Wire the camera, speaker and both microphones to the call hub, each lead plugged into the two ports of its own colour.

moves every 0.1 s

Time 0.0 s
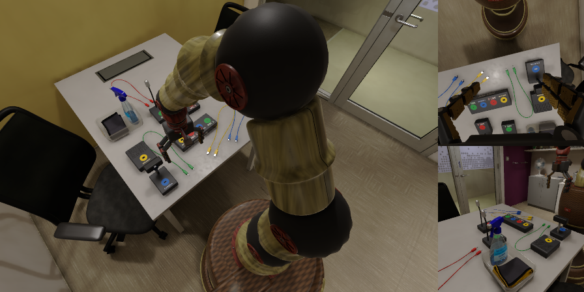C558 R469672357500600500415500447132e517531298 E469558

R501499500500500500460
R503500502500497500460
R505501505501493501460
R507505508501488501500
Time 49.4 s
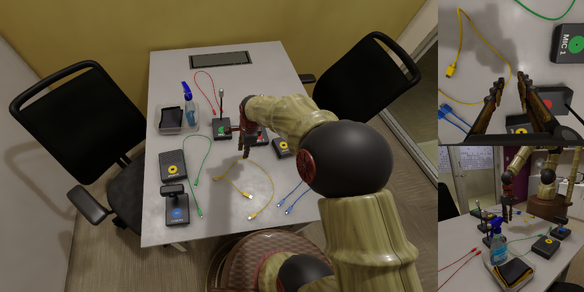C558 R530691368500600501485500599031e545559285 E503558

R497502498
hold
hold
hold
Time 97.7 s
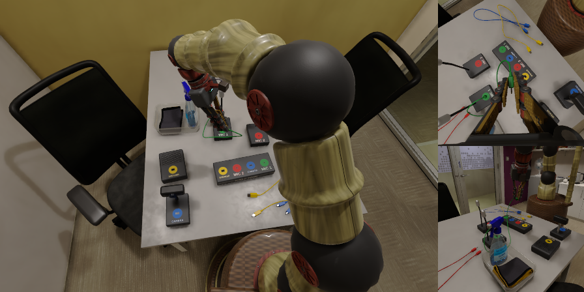C558 R506644366539591483460500408012e527538296 E503558

R526500517500530500500
R526501516500530500500
R527503515500530499500
R528503514501530499500
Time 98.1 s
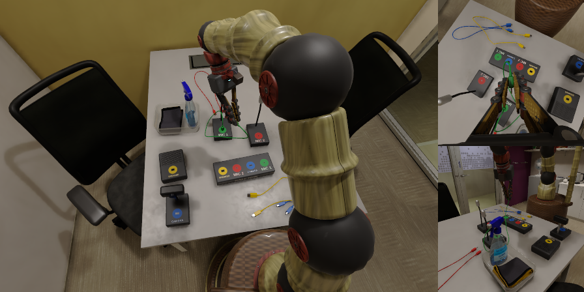C558 R518645375525590466420499440012e533543306 E503558

R529504512501530500500
R530505510501530500500
R530507509501530500500
R530508508500530500500
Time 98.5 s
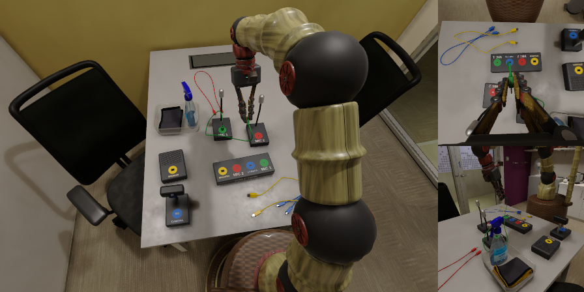C558 R528647380510591459403500476012e542546313 E503558

R530509507500530499500
R531510506501530499500
R530511504501530500500
R530511503501530500500
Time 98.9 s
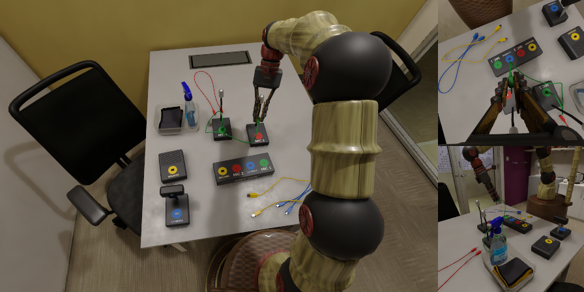C558 R542653384489591459404500526012e552548315 E503558

R530513502500530500500
R529514500500530500500
R528515499501530500500
R527515498501530499500
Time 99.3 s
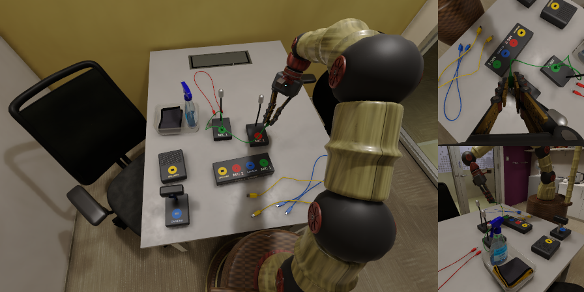C558 R554659385472590468425500566012e562548314 E503558

R527517497500530499500
R527518497501530499500
R527522495501530500500
R528527493500530500500
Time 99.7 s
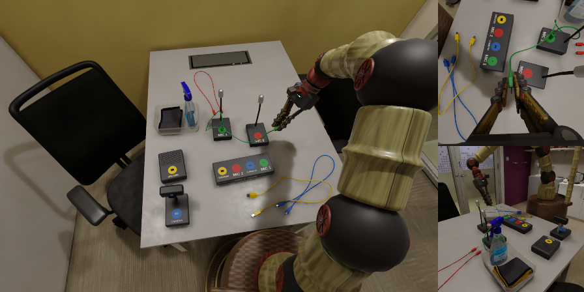C558 R564667385462591482456500590012e570547310 E503558

R530535492500529500500
R530541492500527499500
R524544492500519499500
R517542493501510499500
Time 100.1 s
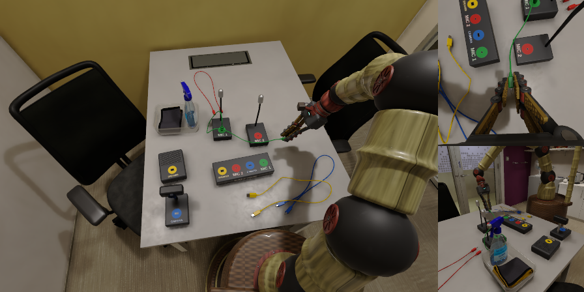C558 R578685382457590499499501600012e578552311 E503558

R510535495501504499500
R505528496
R502518498
R499511498
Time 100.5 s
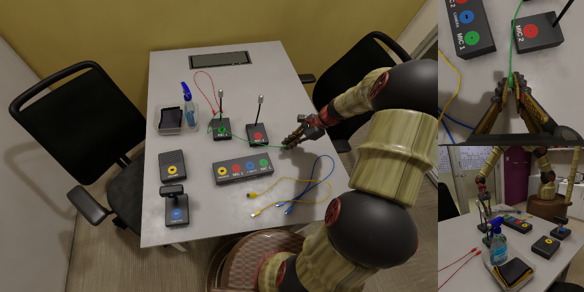C558 R581699380457590501503500600012e582558315 E503558

R499506499
R499506499
R499505500
R499503500
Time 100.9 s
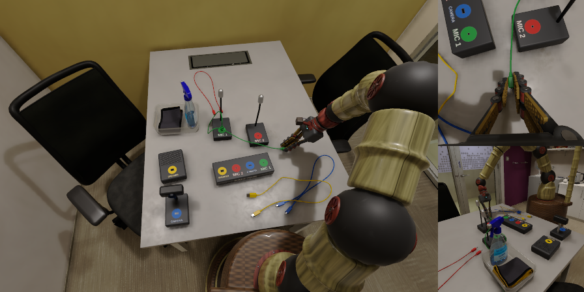C558 R581702380457590501502500600012e583560316 E503558

R500501499
hold
hold
hold
hold
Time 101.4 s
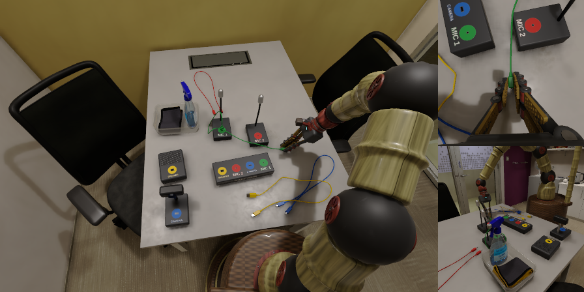C558 R581703380458591501502500600012e583560317 E503558

R499498500
R498498500
hold
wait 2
R499499499500500500522
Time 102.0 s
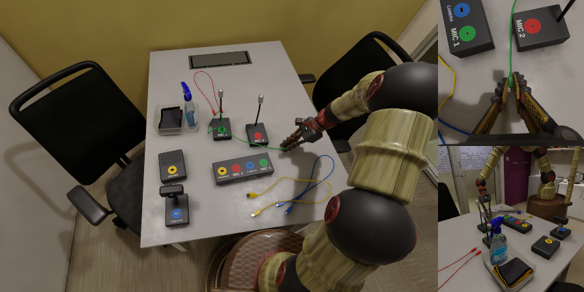C558 R581703381458591501502500600012e583560317 E503558

hold
hold
hold
R500498499
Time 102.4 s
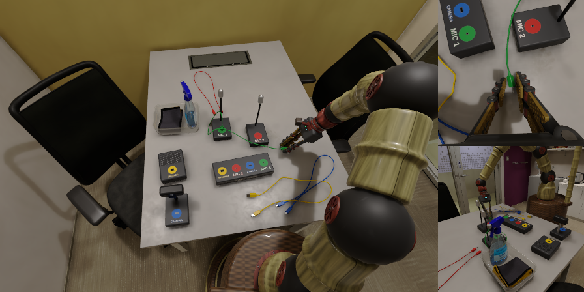C558 R580703381458591501502500600022e583560317 E503558

hold
hold
hold
hold
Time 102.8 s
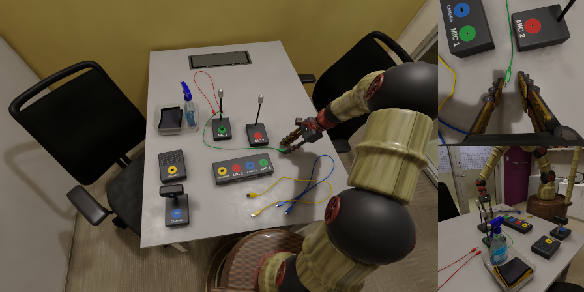C558 R581703381458591501502500600034e583560317 E503558

hold
R499491499500500500495
R499481499
R499470498
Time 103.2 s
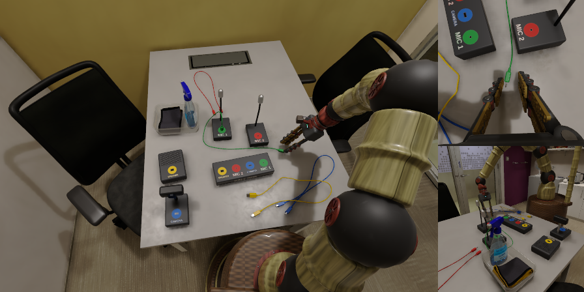C558 R580699380458591501502500600034e582558315 E503558

R498461495
R495454487502495499500
R493452479504489499500
R491461477507481499500
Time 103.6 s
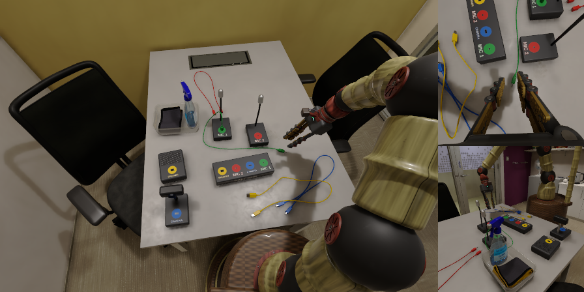C558 R579679375459591501492495600029e577547304 E503558

R491473478509474499500
R491483481509471498500
R492487483510471498500
R492489482510471499500
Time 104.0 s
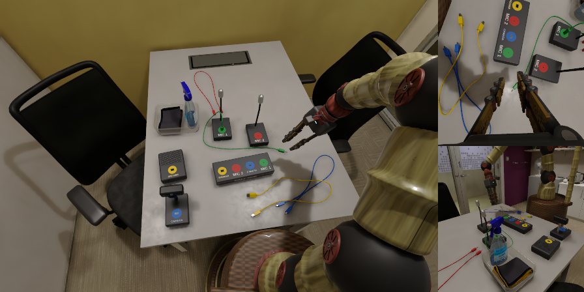C558 R575673367462592499452481586029e572540295 E503558

R491489481509471499500
R491489481509471499500
R491490481509471499500
R491492479509471499500
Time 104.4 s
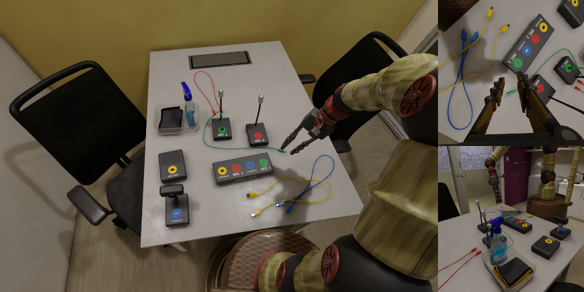C558 R572669359465593496421472554029e568537288 E503558

R490492479509471499500
R489493478509471500500
R489493478509470500500
R490495478509470500500
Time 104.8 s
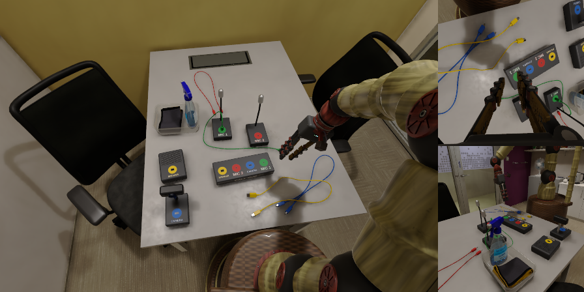C558 R568667351467594495407468517029e564533280 E503558

R490495478508471500500
R489496478508471500500
R489497478508471500500
R489498477508470500500
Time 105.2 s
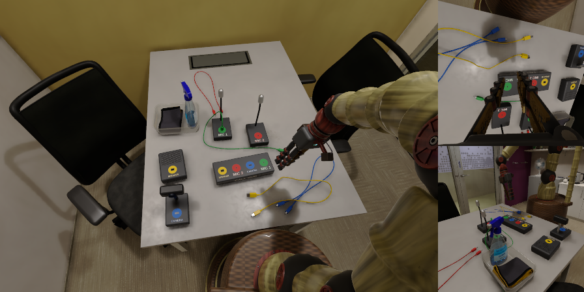C558 R563665341471595493411470466029e560531271 E503558

R489498477507470500500
R489499478507471501500
R489500479507471501500
R490501479507470501500
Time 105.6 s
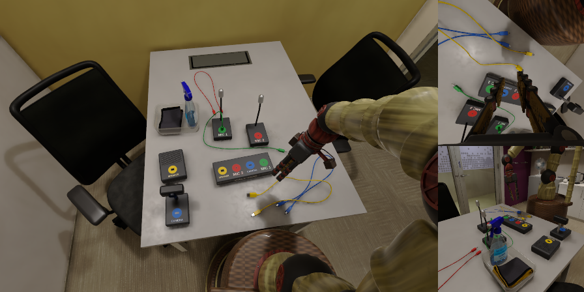C558 R558666332474596492435476428029e557530263 E503558

R490502479507470501500
R489503480507470501500
R490503481507470501500
R490504481507471501500
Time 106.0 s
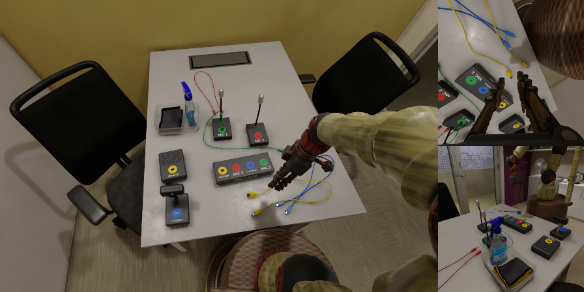C558 R553668324477597491473485405029e554530256 E503558

R491505482506471501500
R491506483506470501500
R492508483506470501500
R491512482506470501500
